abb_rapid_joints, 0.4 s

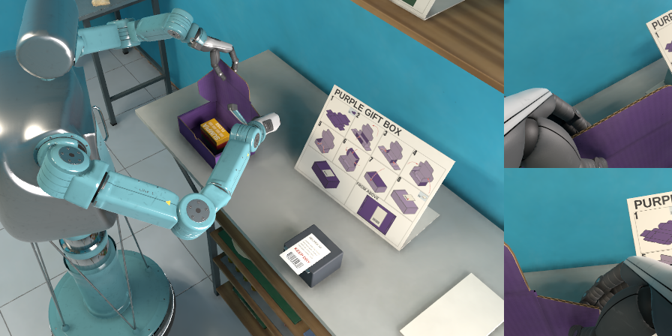R joints 65 24 -66 83 57 -36 67, 601 25 970, -5 76 -64, 100 6 0, 13, tips 16 33 123, 21 61 125, 4 62 125. L joints 63 41 -45 115 43 -91 75, 548 181 1045, 10 -32 -94, -95 -30 0, 15, tips 15 -33 124, 21 -62 125, 4 -65 125. Torso joints 313. Base. Camera 221 -1121 2091, 20 64 -74, 95 -31 -1
T_ROB_R: MoveAbsJ [65.2,24.4,-65.7,83.3,57.0,-36.4,67.1], vmax, fine, tool0;
T_ROB_R: g_MoveTo 13.2;
T_ROB_R: Set_thumb [15.6,33.4,123.4];
T_ROB_R: Set_index [21.2,61.1,124.7];
T_ROB_R: Set_middle [4.3,62.0,124.6];
T_ROB_L: MoveAbsJ [63.3,41.4,-44.5,114.8,42.8,-90.5,75.0], vmax, fine, tool0;
T_ROB_L: g_MoveTo 15.4;
T_ROB_L: Set_thumb [15.3,-33.0,123.8];
T_ROB_L: Set_index [21.2,-62.0,124.8];
T_ROB_L: Set_middle [3.9,-64.8,125.0];
Set_torso [313.4];
Set_base [0.0,0.0,0.0];

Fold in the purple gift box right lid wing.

T_ROB_R: MoveAbsJ [65.2,24.4,-65.7,83.1,57.3,-36.3,66.7], vmax, fine, tool0;
T_ROB_R: g_MoveTo 12.6;
T_ROB_R: Set_thumb [15.3,33.4,124.5];
T_ROB_R: Set_index [20.9,59.5,125.5];
T_ROB_R: Set_middle [4.3,59.3,125.5];
T_ROB_L: MoveAbsJ [63.3,41.4,-44.5,114.7,42.9,-90.5,74.9], vmax, fine, tool0;
T_ROB_L: g_MoveTo 14.1;
T_ROB_L: Set_thumb [15.2,-33.0,124.3];
T_ROB_L: Set_index [20.8,-60.5,125.7];
T_ROB_L: Set_middle [3.9,-61.2,125.7];
